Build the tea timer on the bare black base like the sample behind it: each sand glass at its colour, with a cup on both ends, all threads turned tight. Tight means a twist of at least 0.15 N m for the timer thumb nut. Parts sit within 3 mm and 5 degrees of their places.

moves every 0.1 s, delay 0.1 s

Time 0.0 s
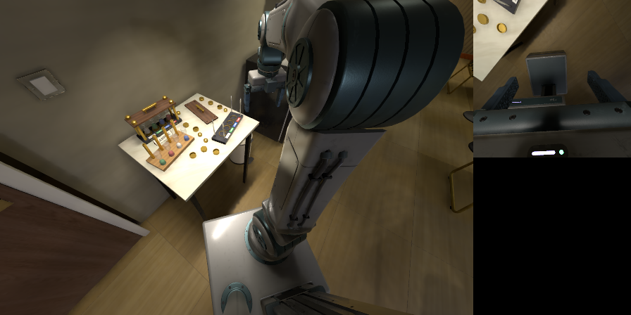C554 R525591376500600501597500525110e527518289 E485554

hold
B500500496
B500500486
B500500472
R501500500 B500500457
B500500444
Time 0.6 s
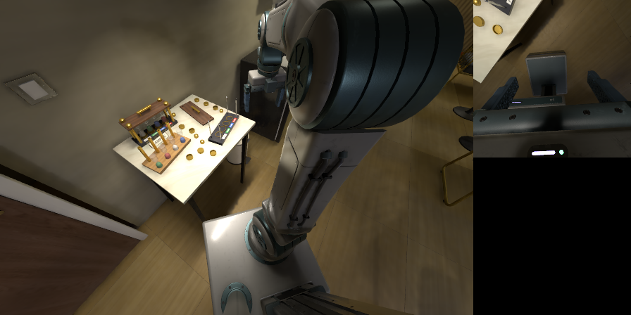C554 R525591376500600501597500525110e527518289 E485554

R501500500 B500500434
R501500500 B500500427
R501500500 B500500423
R501500500 B500500421
B500500421
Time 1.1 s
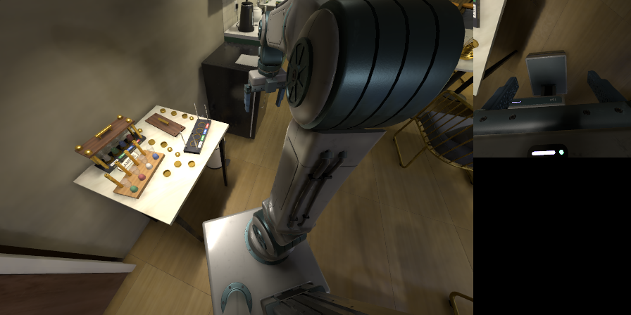C554 R525591376500600501597500525110e527518289 E485554

B500500425
B500500431
B500500440
B500500450
R499500500 B500500463
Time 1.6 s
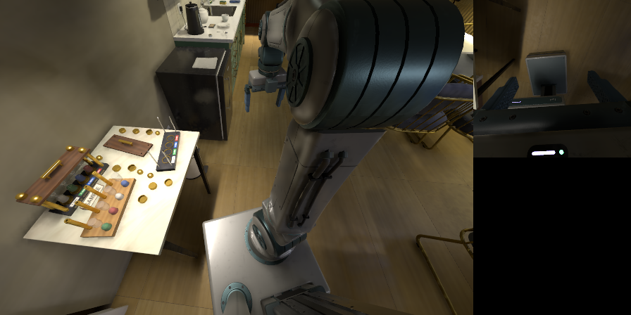C554 R525591376500600501597500525110e527518289 E485554

B500500477
B501500491
R499500500 B507500499
R499500500 B518500502
B531500501
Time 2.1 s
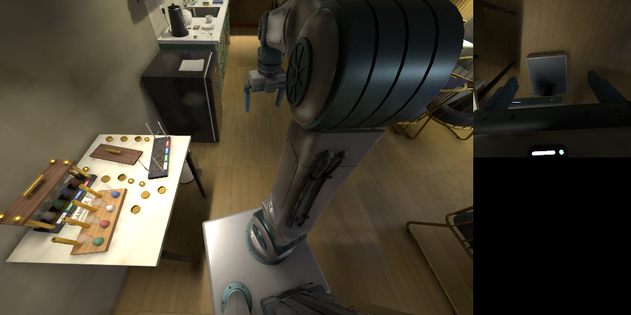C554 R525591376499600501597500525110e527518289 E485554

B543500500
B553500500
B560500500
B565500499
B568500499
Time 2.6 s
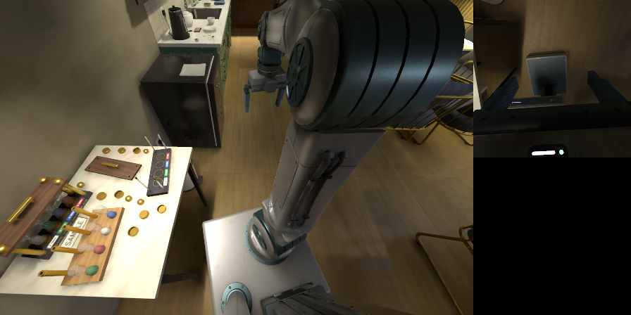C554 R525591376500600501597500525110e527518289 E485554

B568500499
B566500499
B561500499
B554500500
B545500500
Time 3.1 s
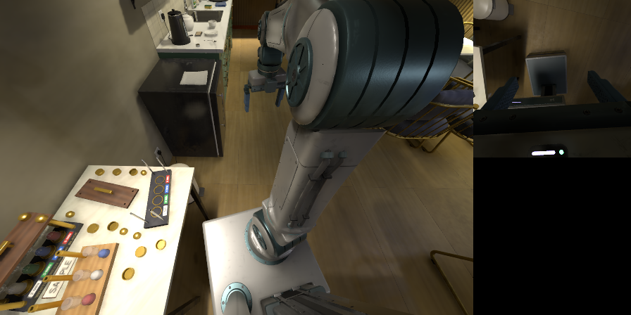C554 R525591375500600500597500525110e527518288 E485554

B535500500
B523500500
B510500500
B503500505
B501500513
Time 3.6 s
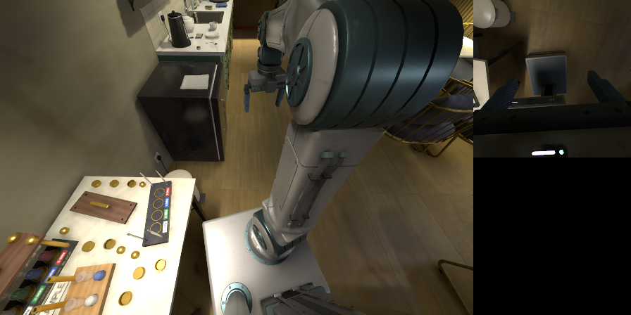C554 R525591375500600500597500525110e527518289 E485554

B503500526
R499500501 B505500537
B508500548
R499500500 B509500556
B510501564
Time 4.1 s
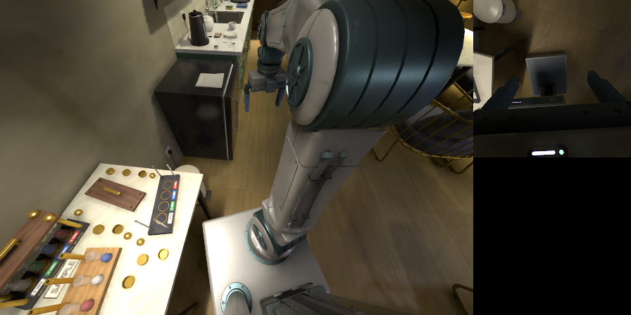C554 R525591376500600501597500525110e528518289 E485554

R499500500 B511501571
B512501577
R499500500 B512501580
B512501583
B513501585
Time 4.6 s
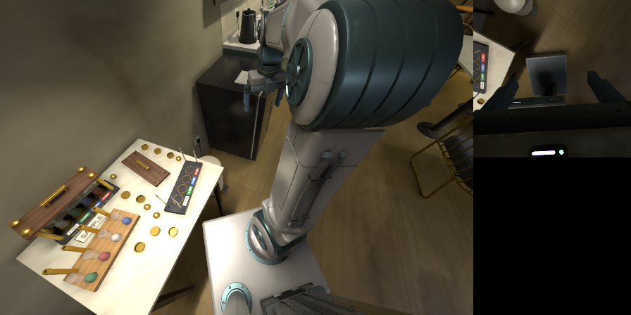C554 R524591376500600501597500525110e527518289 E485554

B513501585
B513501583
B512501579
B511501575
B510501568
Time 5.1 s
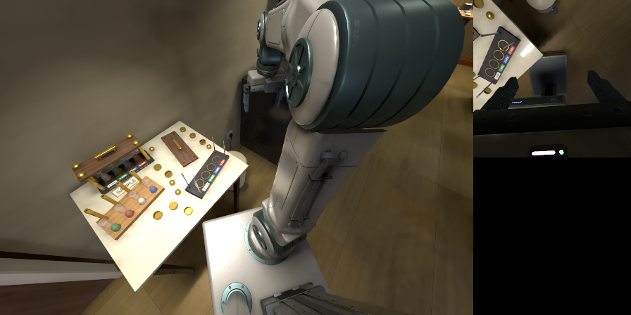C554 R524591375500600501597500525110e528518288 E485554

B509501561
B508501552
R501500500 B507501543
B505501532
B503500521
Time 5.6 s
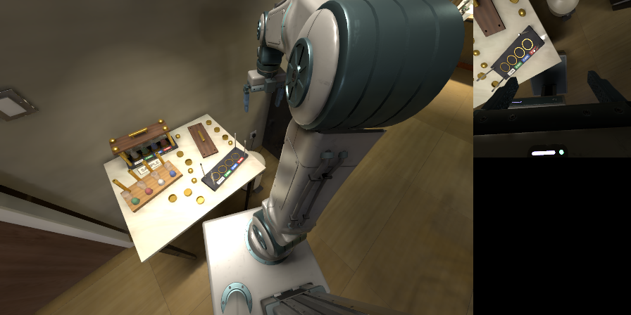C554 R524591376500600501597500525110e527518289 E485554

R501500500 B501500510
hold
R501500500
hold
hold
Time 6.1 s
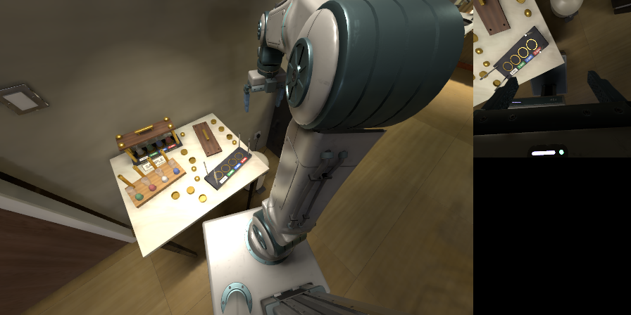C554 R525591376500600501597500525110e527518289 E485554

hold
E504499
E524494
E554487
E582480
E595477
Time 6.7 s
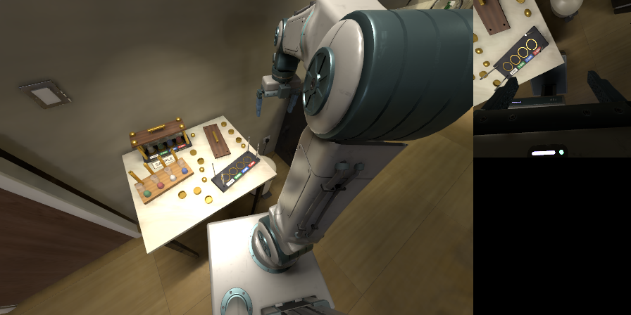C552 R541592371500600501599500513110e533518285 E492553

E586480
E558487
hold
hold
hold
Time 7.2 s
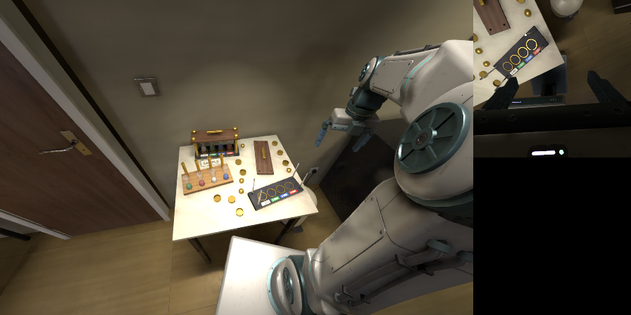C547 R586593348500600501598500478110e549519269 E512548

hold
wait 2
R498508507500498500460
R496517514500495500460
R493527523500491500460
R491534529500488500476
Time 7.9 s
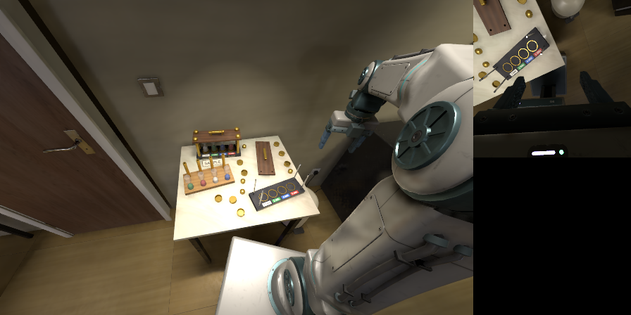C547 R586598351500600501598500482062e549520275 E513548

R490540534500485500500
R490542537500483500500
R489543537500481500500
R489543536500480500500
R489544536500480500500
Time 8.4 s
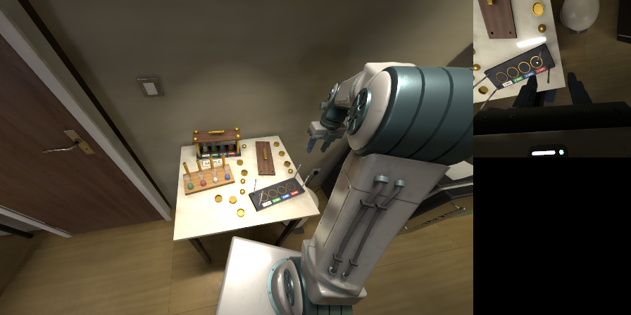C547 R580619369500600500599500512048e549527297 E513548

R490544536501480500500
R490545535501482500500
R490546533500484500500
R491548530500486500500
R492549527501489500500
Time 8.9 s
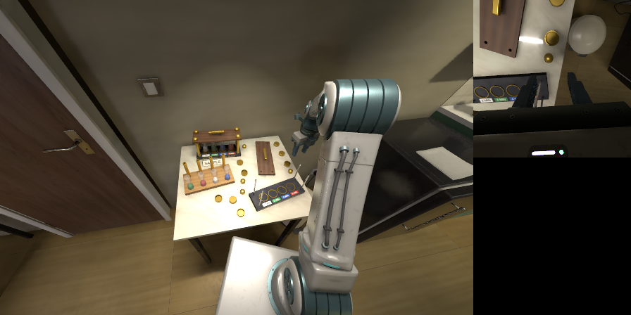C547 R575642387500600499590500543048e551541318 E513548

R494545520501493500500
R496539513501496500500
R498529507
R500520502500499500500
R501510500
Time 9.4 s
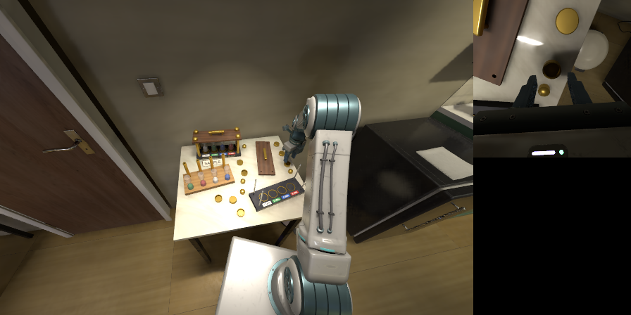C547 R572662395500600500586500552048e553551329 E513548

hold
hold
hold
R499504500e496502502
R499509499
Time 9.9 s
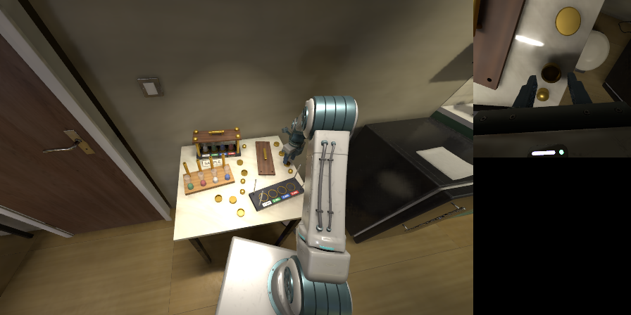C547 R572664395500600500585500552048e552552329 E513548

R499513499
R500513500
R500510500
R500505500
hold
